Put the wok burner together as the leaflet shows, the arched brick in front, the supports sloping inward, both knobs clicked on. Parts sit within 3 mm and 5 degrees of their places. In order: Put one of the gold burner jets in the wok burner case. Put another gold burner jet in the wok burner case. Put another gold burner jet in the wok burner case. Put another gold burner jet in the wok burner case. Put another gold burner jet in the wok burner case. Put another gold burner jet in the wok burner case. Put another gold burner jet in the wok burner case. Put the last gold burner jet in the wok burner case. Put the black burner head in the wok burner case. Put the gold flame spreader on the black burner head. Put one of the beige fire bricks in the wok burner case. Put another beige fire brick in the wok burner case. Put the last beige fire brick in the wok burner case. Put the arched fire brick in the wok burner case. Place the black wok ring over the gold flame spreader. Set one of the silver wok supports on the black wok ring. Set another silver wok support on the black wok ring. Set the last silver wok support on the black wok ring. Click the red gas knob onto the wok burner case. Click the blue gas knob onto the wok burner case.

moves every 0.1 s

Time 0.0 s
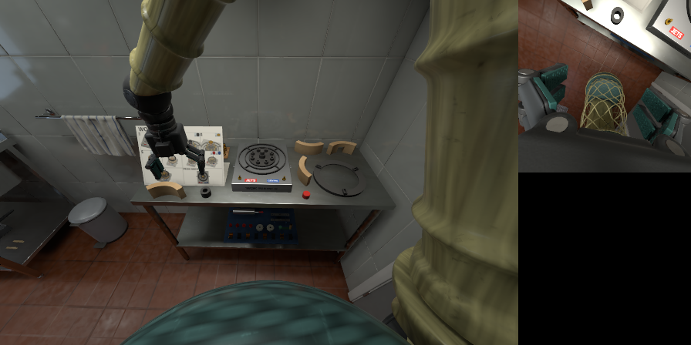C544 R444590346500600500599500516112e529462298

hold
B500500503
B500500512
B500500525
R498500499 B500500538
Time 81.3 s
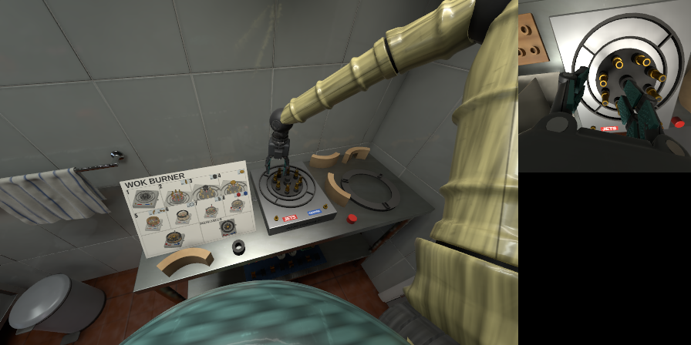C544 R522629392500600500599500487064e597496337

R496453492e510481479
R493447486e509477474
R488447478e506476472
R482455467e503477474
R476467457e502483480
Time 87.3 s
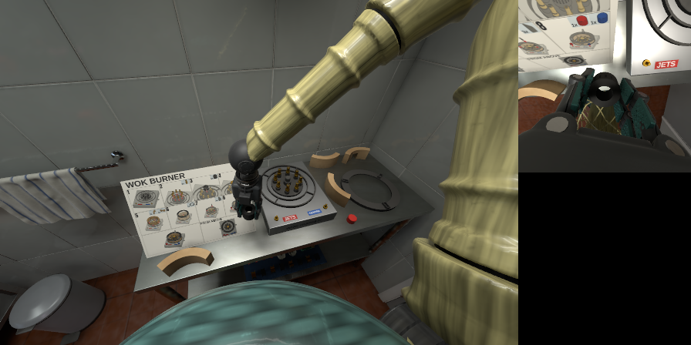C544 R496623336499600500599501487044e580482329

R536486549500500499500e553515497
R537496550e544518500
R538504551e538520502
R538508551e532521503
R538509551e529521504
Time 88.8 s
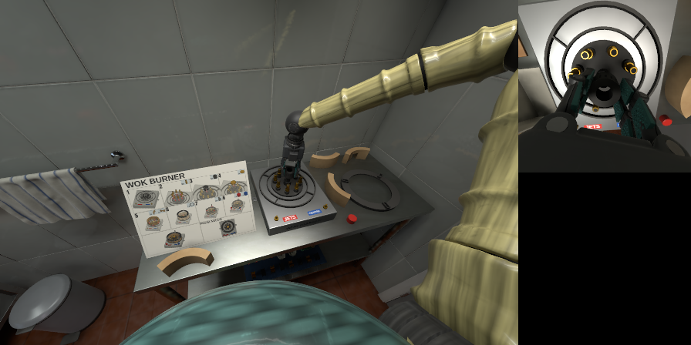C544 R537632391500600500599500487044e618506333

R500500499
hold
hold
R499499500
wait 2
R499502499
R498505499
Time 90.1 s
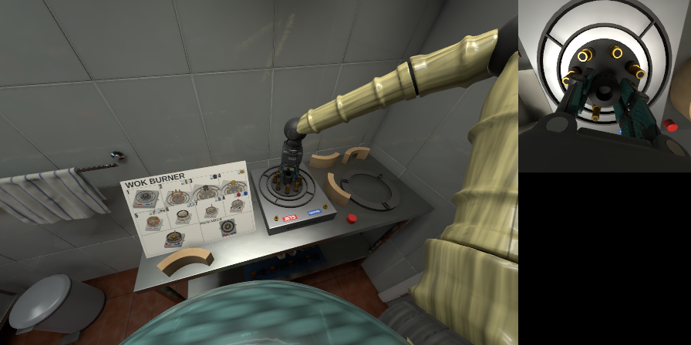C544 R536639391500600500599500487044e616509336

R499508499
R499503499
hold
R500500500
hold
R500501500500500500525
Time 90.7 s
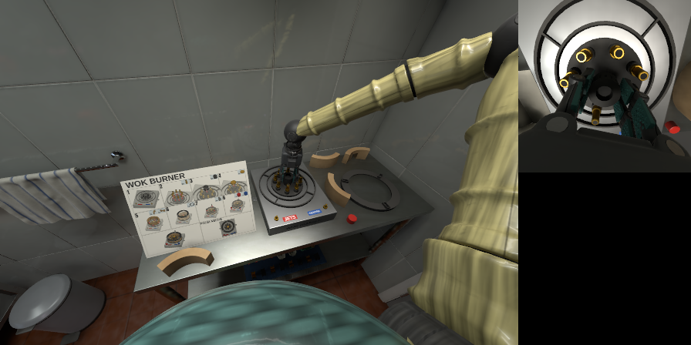C544 R536640391500600500599500487044e616510337

hold
hold
hold
R499498500
R499490500
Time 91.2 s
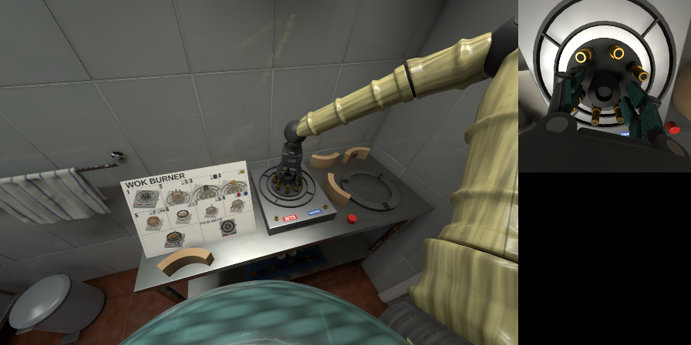C544 R536641391500600500599500487069e616510337

R498482500e504494493
R493475502e502492493
R484473506e492491498
R467481515e474494511
R453492521e460499522
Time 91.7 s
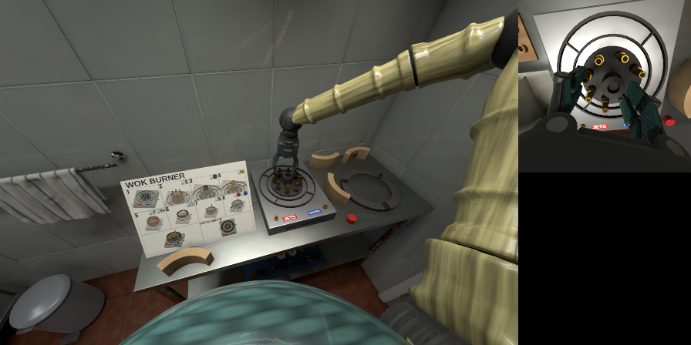C543 R529629394500600500599500487069e611506337

R444502524e450505529
R442508522e448509529
R440511516e446511527
R438512510e446511523
R437512501e447509518
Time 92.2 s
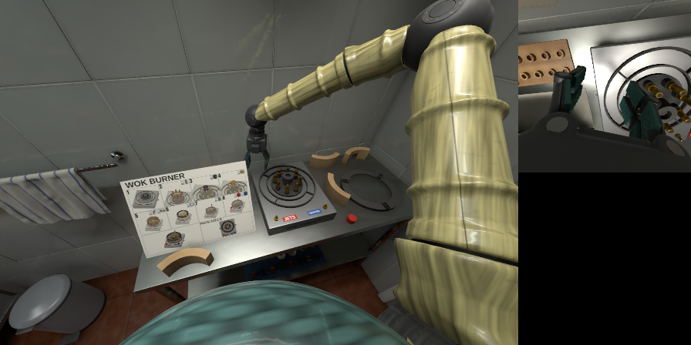C544 R497633404500600500599500487069e583510351

R436511493e447508514
R437511487e448507511
R438511483e448507508
R439511483e449508506
R438512483e448510504
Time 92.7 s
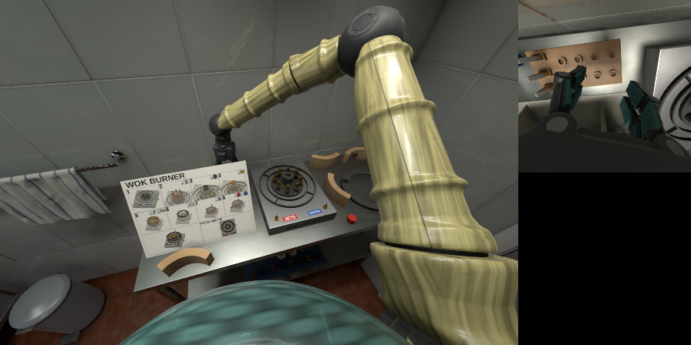C544 R463639398501600500599499487069e554514357

R439511483e448511502
R439511483e449514501
R440511483e449515499
R440511483500500501500e449516497
R439511483e449518495
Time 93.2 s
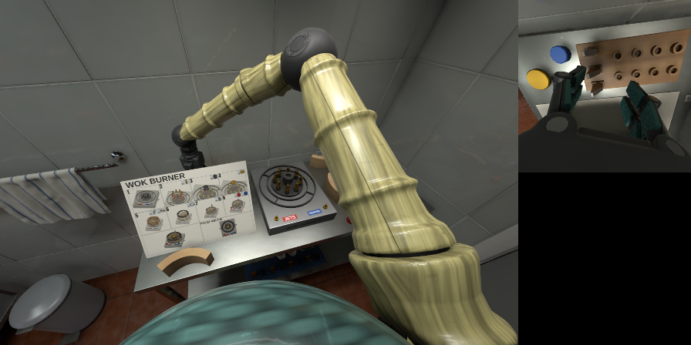C544 R430645389500600500599500487069e526522357

R440511484e450520493
R442511484e451522491
R445510485e455522490
R455510488e462520491
R466511490e471516492
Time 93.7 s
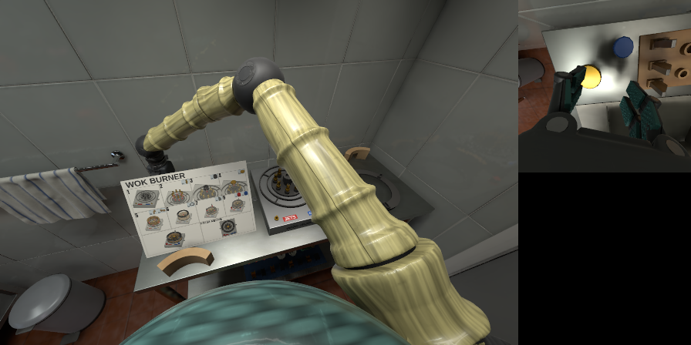C544 R400651381501600500599499487069e501533352

R479512494e481513495
R489512497e489511498
R495509499
R499506499
R500502500500500500500
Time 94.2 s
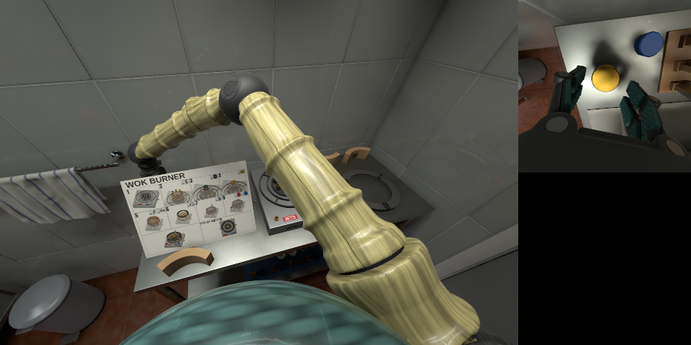C544 R394656379500600500599500487069e494538351

hold
R501500501
hold
hold
hold
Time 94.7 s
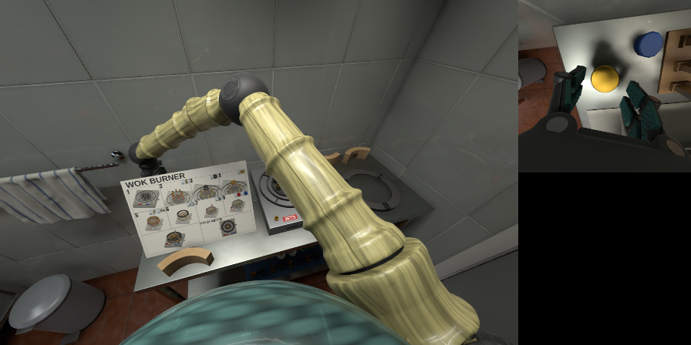C544 R394656379500600500599500487069e494539351

R501502502
R501505504
R501507504
R500508502
R500512501
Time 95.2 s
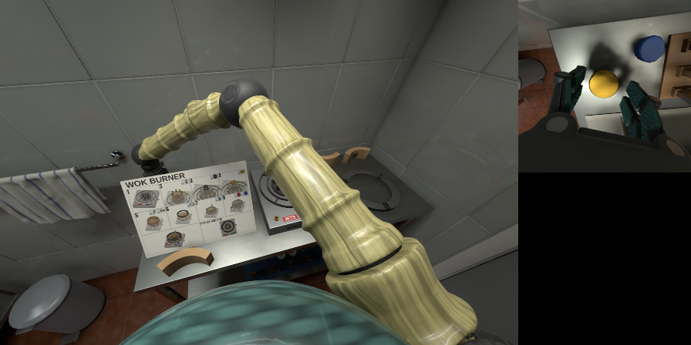C544 R394659380500600500599500487069e494541351

R500515500
R500513500
R500509500
hold
R500501499
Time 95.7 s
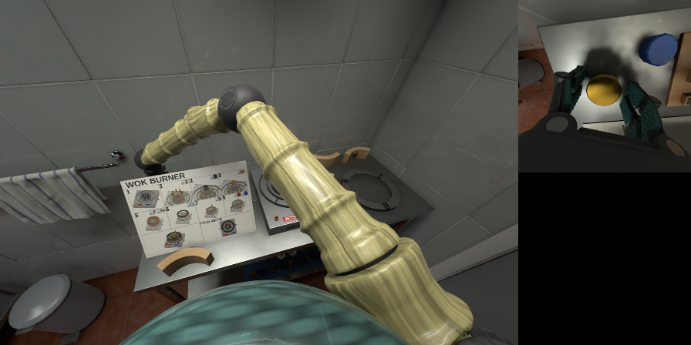C544 R394665381500600500599500487069e493544352

hold
R500500500
R500500500500500500460
R500500500500500500460
R500500500500500500460
R500500500500500500460
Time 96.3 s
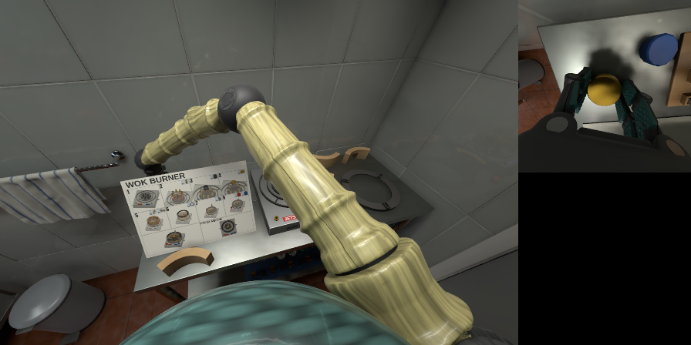C544 R394665381500600500599500487052e492544352

R500498500500500500490e503501502
R501490500500500500490e505496502
R505479501500500500490e509486501
R517467504e519473502
R531460508e532466505
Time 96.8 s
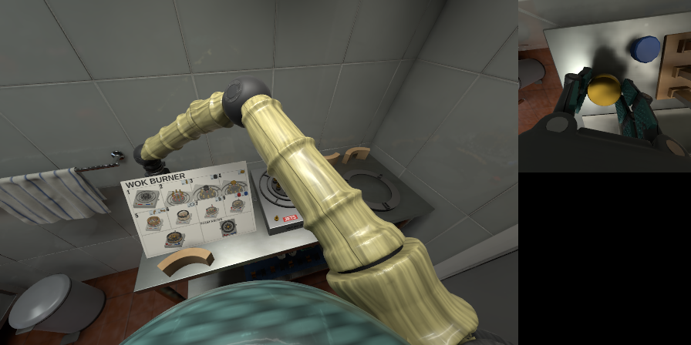C544 R398657381500600500599500487052e497538352

R545464512e543466508
R556472515e550469509
R562479517e554473509
R564484518e554478508
R565488518e555481506
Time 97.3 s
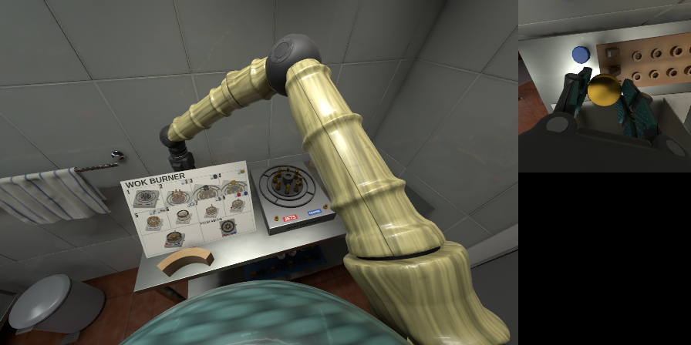C544 R426643389499600500599501487052e524522356

R566489518e555483504
R567490518e555485502
R566490518e555487500
R565490518e554490498
R565490518e555492496
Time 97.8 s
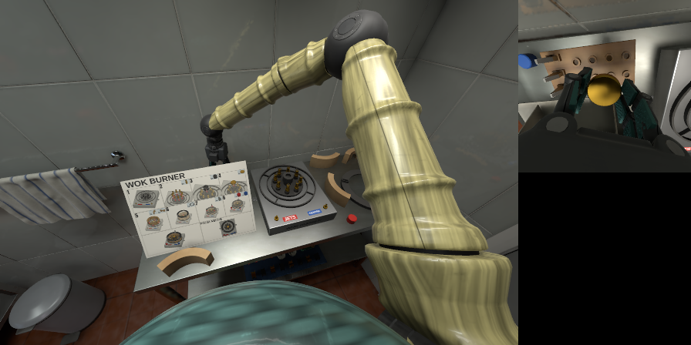C544 R462638399499600500599501487052e554514357

R565491517e554494495
R565491516e553494492
R566490511e554493488
R567490504e555492484
R566490493e555490480
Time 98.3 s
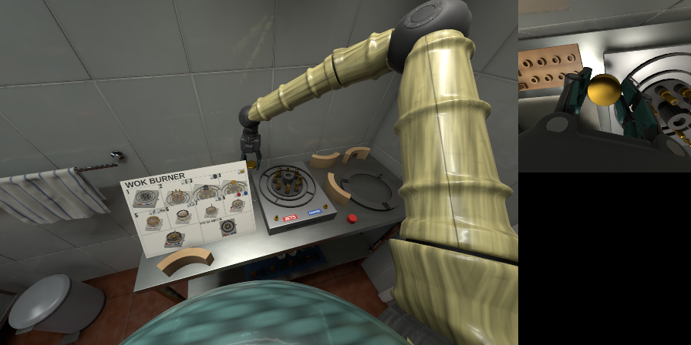C544 R497633405499600500599501487052e584510351

R564490484e555489476
R561490477500500499500e554489472
R556491474e550491470
R548494476e543494473
R538497481e534497478
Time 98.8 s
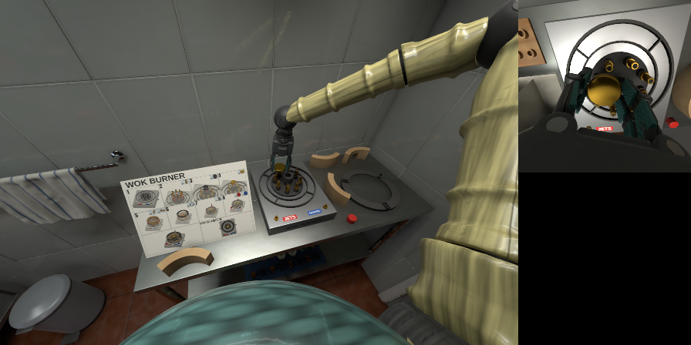C544 R528629394499600500599501487052e612506337

R525503488e521500487
R514508493
R506508497
R501505499
R499502499
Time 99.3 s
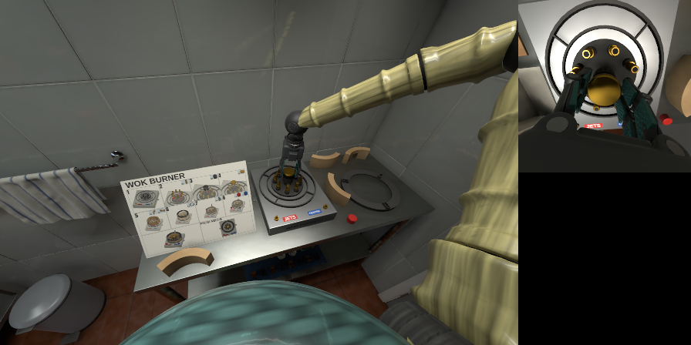C544 R536632390500600500599500487052e618507334

hold
hold
hold
R499499500
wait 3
R499501500
R499504501
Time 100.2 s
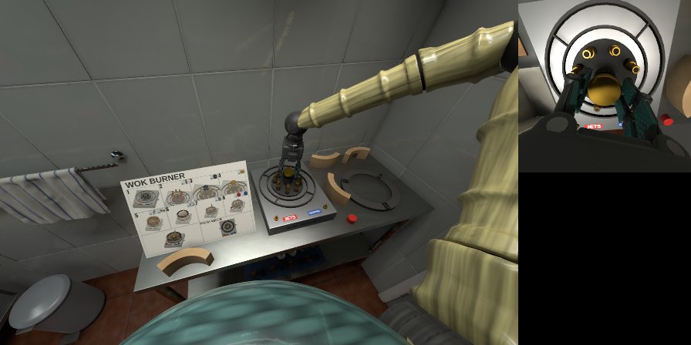C544 R536632390500600500599500487052e617507334

R500506501
R501506501
R501506500
R500506499
hold
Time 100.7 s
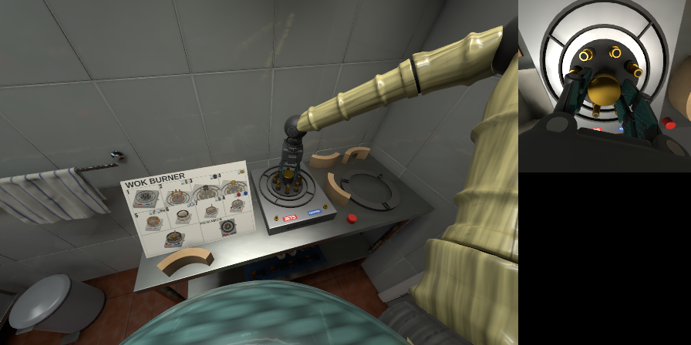C544 R536636391500600500599500487052e616508336

hold
hold
R500501500500500500510
hold
hold
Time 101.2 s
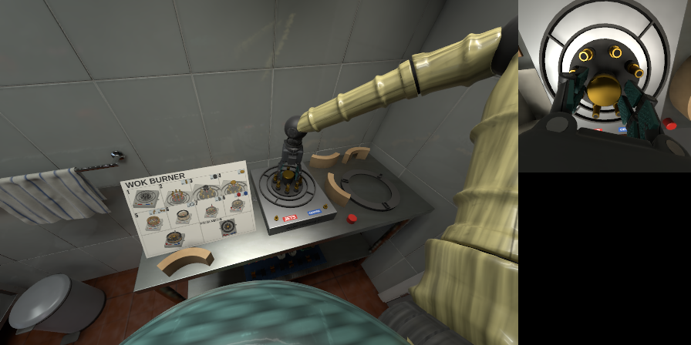C544 R536637391500600500599500487062e616508336

hold
R499494500e503500498
R500485499e505496494
R507480499e512494488
R519479498500499500500e521496482
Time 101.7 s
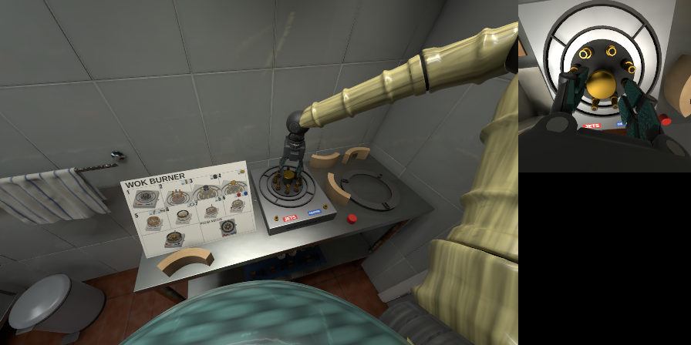C544 R539631391500600500599500487062e619507333

R535486497500496500500e533502477
R551496497500490500500e544512473
R561505497500486500500e549520470
R564509497500484499500e549524468
R563510496500484499500e547526467
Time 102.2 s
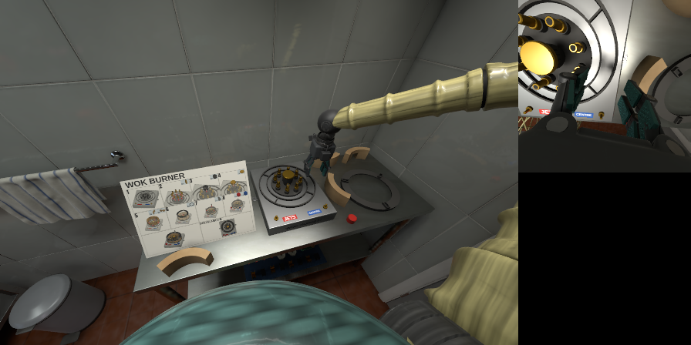C544 R568631389499600500600501510062e642514318

R561510496500485499500e543527467
R554511496500488499500e535525471
R544515497500492499500e526522478
R529517498500496498500e515515488
R515516499
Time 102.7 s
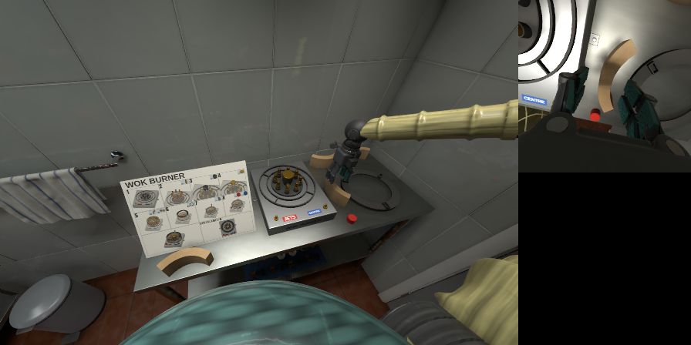C544 R590638387499600500597501525062e660528304

R505512500
R501507500
R500504500500500500500
hold
R499500500
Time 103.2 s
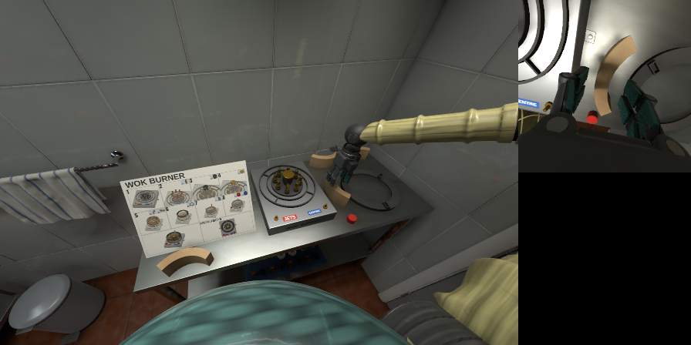C544 R592642387500600500597500526062e660529305

hold
R498499500
hold
hold
hold
R498503499
